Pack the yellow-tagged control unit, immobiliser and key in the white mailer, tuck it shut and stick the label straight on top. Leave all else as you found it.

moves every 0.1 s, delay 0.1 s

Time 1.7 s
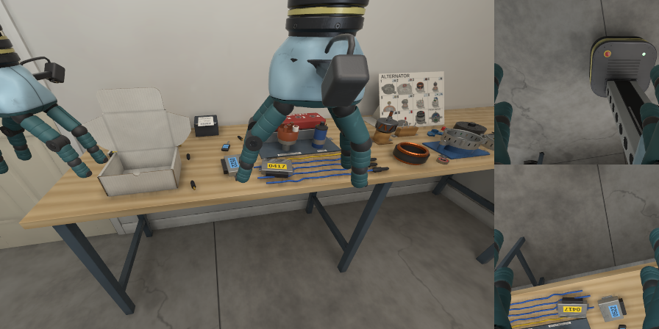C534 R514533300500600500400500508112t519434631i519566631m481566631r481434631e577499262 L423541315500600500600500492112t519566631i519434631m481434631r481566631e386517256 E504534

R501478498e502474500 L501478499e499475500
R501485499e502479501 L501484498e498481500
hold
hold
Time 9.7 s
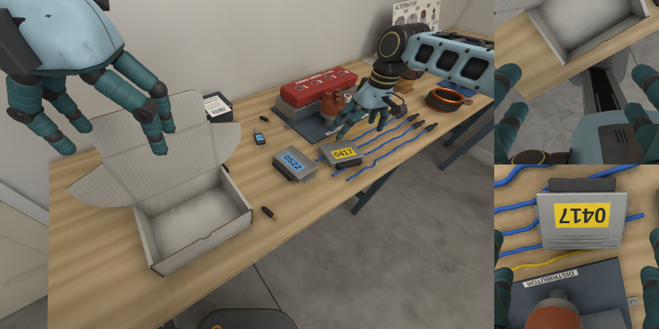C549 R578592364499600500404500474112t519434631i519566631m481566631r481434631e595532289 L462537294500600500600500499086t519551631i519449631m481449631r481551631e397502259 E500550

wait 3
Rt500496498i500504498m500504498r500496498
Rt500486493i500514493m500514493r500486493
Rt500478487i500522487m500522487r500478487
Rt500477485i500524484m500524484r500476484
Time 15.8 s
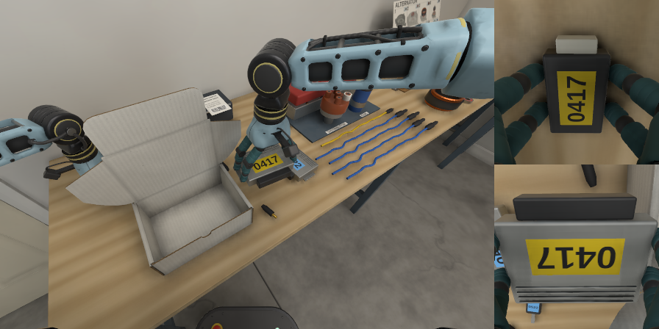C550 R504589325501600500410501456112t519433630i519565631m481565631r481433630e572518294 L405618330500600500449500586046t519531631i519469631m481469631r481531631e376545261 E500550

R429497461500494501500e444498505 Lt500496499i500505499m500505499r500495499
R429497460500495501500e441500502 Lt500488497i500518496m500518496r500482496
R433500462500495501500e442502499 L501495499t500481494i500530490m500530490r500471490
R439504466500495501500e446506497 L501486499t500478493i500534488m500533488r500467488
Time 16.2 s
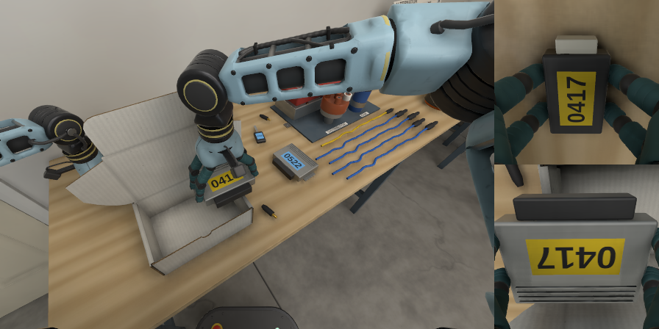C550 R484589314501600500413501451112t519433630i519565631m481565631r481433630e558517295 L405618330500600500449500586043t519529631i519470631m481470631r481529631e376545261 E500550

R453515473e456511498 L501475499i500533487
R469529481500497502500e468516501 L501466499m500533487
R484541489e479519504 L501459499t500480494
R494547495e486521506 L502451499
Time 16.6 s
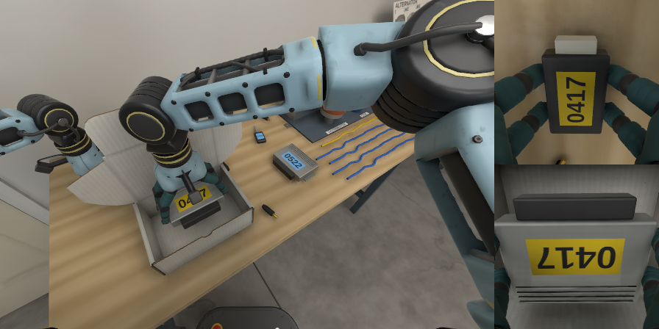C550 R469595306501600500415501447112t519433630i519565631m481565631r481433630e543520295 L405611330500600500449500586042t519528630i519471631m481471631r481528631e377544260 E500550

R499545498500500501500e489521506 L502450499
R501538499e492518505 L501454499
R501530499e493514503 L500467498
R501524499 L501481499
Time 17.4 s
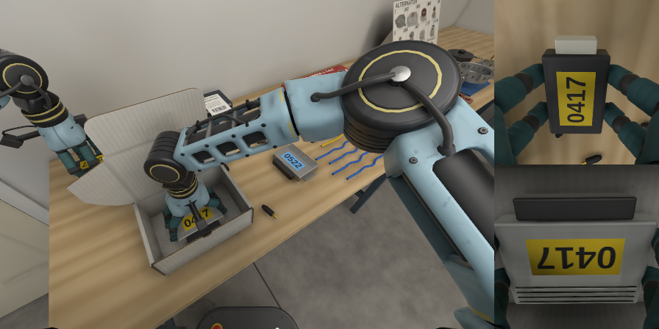C550 R468616306500600500415500447112t519433630i519565631m481565631r481433630e537530297 L405592330500600500449500586042t519528630i519471631m481471631r481529631e376540259 E500550

L501499499
hold
hold
hold
L502499499
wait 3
R501502499t500516504i500472505m500472505r500530506
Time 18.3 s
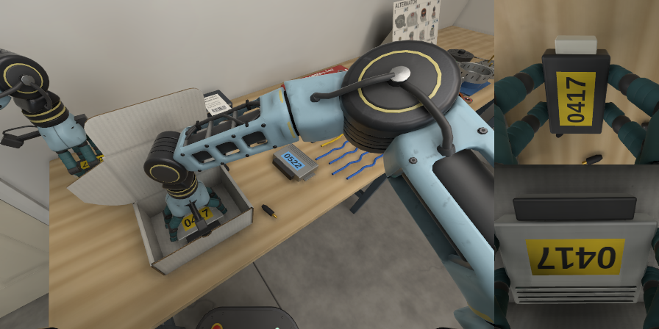C550 R467616306500600500415500447112t519433629i519566631m481566631r481433630e537530297 L405592330500600500449500586042t519528630i519471631m481471631r481529631e376540259 E500550

R501501499t500505502i500491503m500491503r500510503
Rt500499500i500501500m500501500r500499499
Rt500497499i500503499m500503499r500497498
Rt500496499i500504498m500504498r500496498
Rt500491494i500509494m500509494r500490493
Rt500493496i500508495m500508495r500492495
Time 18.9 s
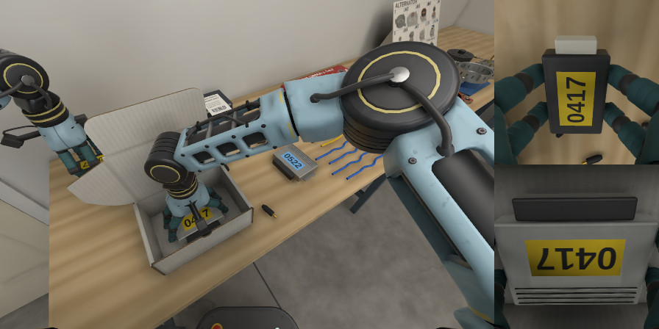C550 R468616306500600500415500447112t519427627i519571628m481571628r481427627e537530297 L405592330500600500449500586042t519528630i519471631m481471631r481529631e376540259 E500550

Rt500497498i500505497m500505497r500498499
Ri500501499m500501499r500501501
R501499499t500502501
R501497499
R501490499
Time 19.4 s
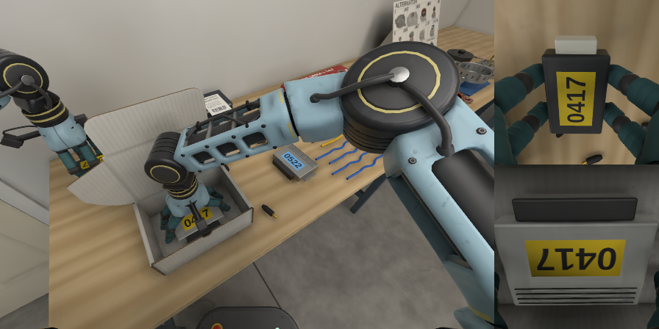C550 R468616306500600500415500447112t519424625i519575625m481576625r481424625e537530297 L405592330500600500449500586042t519528630i519471631m481471631r481529631e376540259 E500550

R501481499
R501471499
R501464499
R501455499e506481494
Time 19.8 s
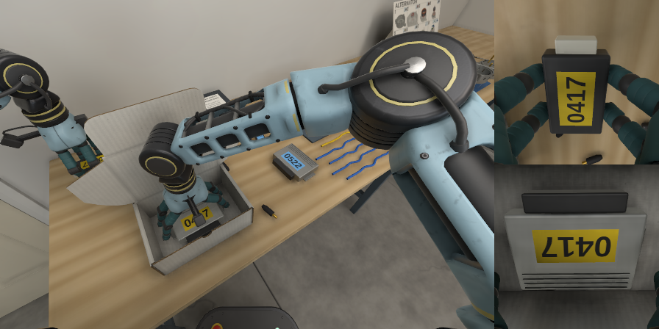C550 R468608306500600500415500447112t519425625i519575625m481575625r481424625e539527296 L405592330500600500449500586042t519528630i519471631m481471631r481529631e376540259 E500550

R501449499e506478492
R501450499
R501457499
R501472499
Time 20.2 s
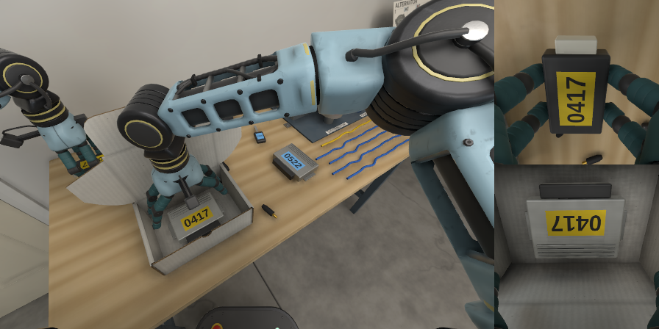C550 R468592306500600500415500447112t519425625i519575625m481575625r481424625e542520294 L405592330500600500449500586042t519528630i519471631m481471631r481529631e376540259 E500550

hold
R501495499
hold
hold
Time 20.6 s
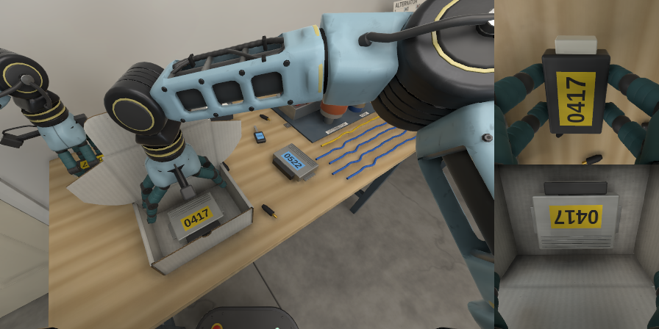C550 R468589306500600500415500447112t519425625i519575625m481575625r481424625e542519294 L405592330500600500449500586042t519528630i519471631m481471631r481529631e376540259 E500550

hold
hold
hold
R503500499
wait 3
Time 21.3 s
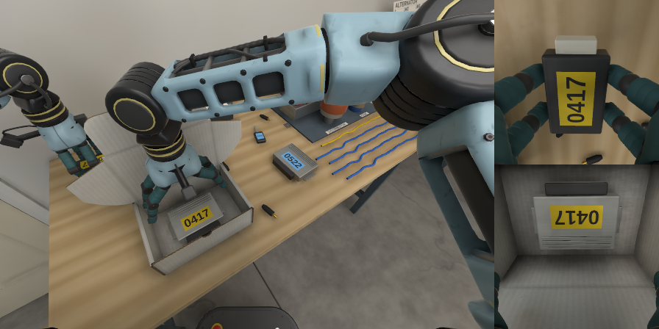C550 R468589306500600500415500447112t519425625i519575625m481575625r481424625e542519294 L405592330500600500449500586042t519528630i519471631m481471631r481529631e376540259 E500550

R501500499
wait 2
R514498503500507500500t500511506i500490506m500490506r500511506
R529496508500515500500t500512506e523491500
R547494515500525500500t500511504i500489505m500489505r500511505e539486499
R560493520500533500500t500508501i500489502m500489502r500510502e550484497 L502498499
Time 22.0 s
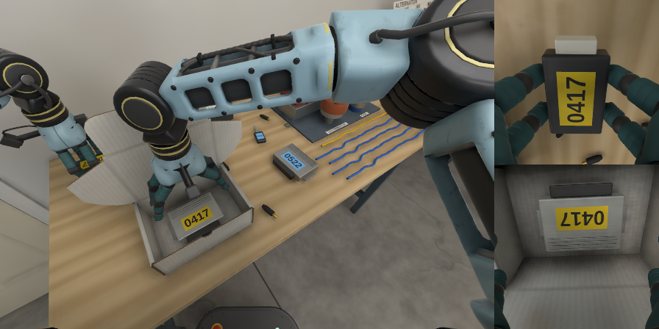C550 R473588307500600500410500456112t519434631i519568630m481568630r481433630e549516294 L405592330500600500449500586042t519528630i519471631m481471631r481529631e377540259 E500550

R569491522500538500500i500493501m500493501r500506501e556486494
R574491524500541499500t500505500i500495500m500495500r500505500e559488490
R577491525500542499500t500504500i500496500m500496500r500504500e558490485
R577491525500542499500t500503501i500496501m500496501r500504501e556492482
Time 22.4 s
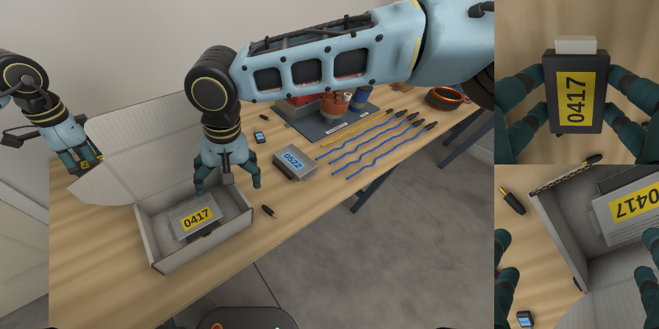C550 R495586315500600500400500497100t519442631i519559631m481559631r481441631e569512291 L405592330500600500449500586042t519528630i519471631m481471631r481529631e376540259 E500550

R577491525500542499500t500510501i500484502m500484502r500515502e553495480
R577491525500542499500t500503501i500495501m500495501r500505501e549498478
R577491525499543499500t500510500i500486501m500486501r500514501e545500477
R577491525500543499500t500495499i500507498m500507498r500494498e544508479
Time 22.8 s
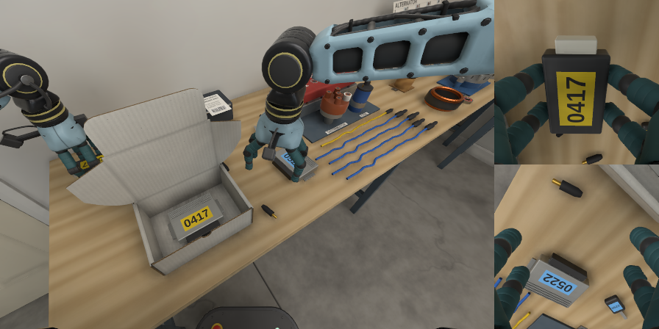C550 R520583324499600500410499544084t519449632i519549633m481549633r481450633e586511283 L405592330500600500449500586042t519528630i519471631m481471631r481529631e376540259 E500550

R577491525500543499500e544517482
R578491525500542499500e542523484
R578491525500542499500e537524485
R578491525500543499500e531523486
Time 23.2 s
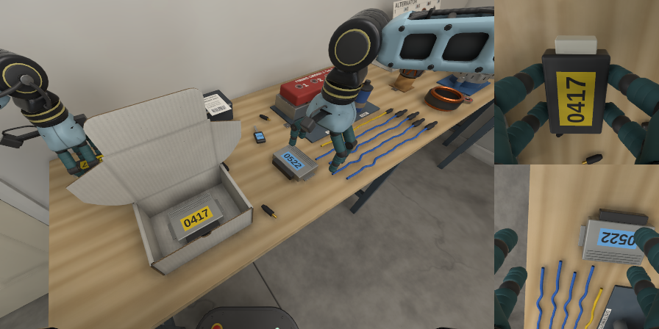C550 R545580332499600500441499581094t519445631i519555631m481555631r481445631e600517277 L405592330500600500449500586042t519528630i519471631m481471631r481529631e376540259 E500550

R578491525500543499500e525521488
R578491525500543499500e520521491
R578492525500543499500e513515495
R578492525500543499500
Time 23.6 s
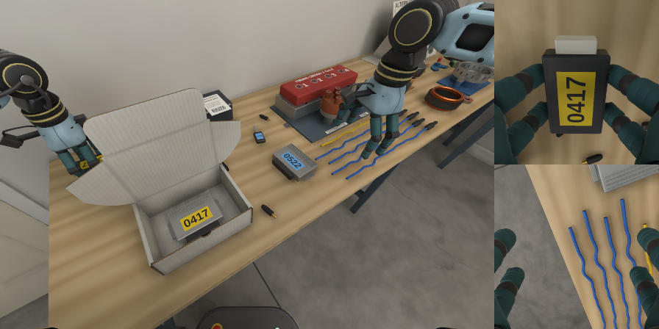C550 R570577341499600500486500599095t519444631i519556631m481556631r481445631e608524273 L405592330500600500449500586042t519528630i519471631m481471631r481529631e376540259 E500550

R578492525500543499500
R577491525500542498500
R575491524500541498500
R571491522500539498500e485502519
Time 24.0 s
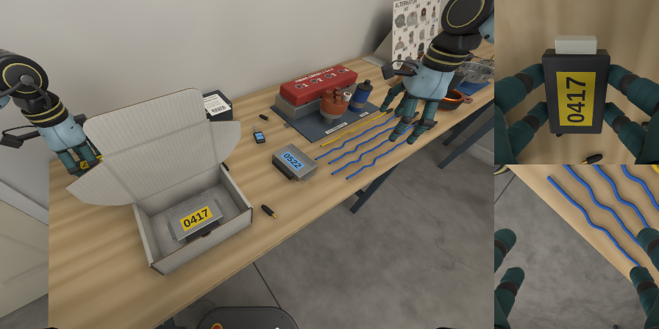C550 R595574349499600500533501594095t519444631i519556631m481556631r481445631e608526274 L405592330500600500449500586042t519528630i519471631m481471631r481529631e376540259 E500550

R560493519500533499500e481502522
R547493515501526499500
R529495509501516498500
R515497504501508498500
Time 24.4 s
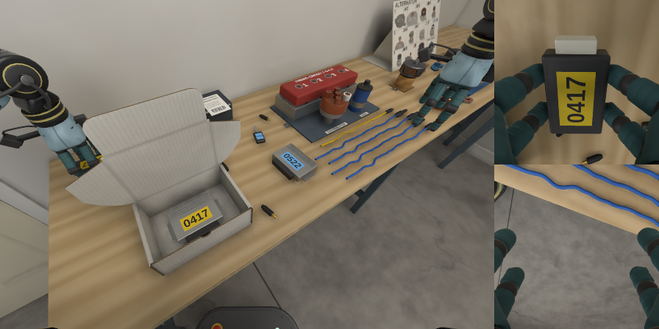C550 R614572355499600499565501576095t519444631i519556631m481556631r481445631e603527281 L405592330500600500449500586042t519528630i519471631m481471631r481529631e376540259 E500550

hold
hold
hold
hold
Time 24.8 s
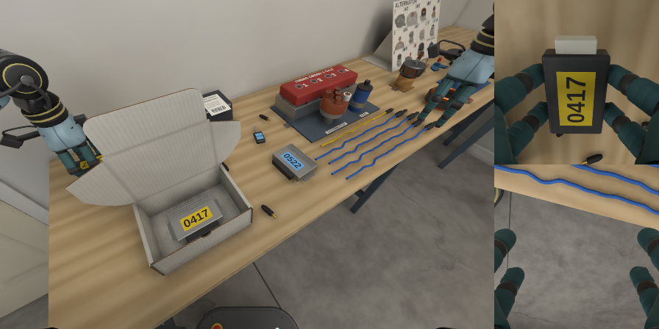C550 R617572356500600500568500573095t519444631i519556631m481556631r481445631e602527281 L405592330500600500449500586042t519528630i519471631m481471631r481529631e376540259 E500550

hold
hold
hold
R499499498
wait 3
R500500499
B500499504
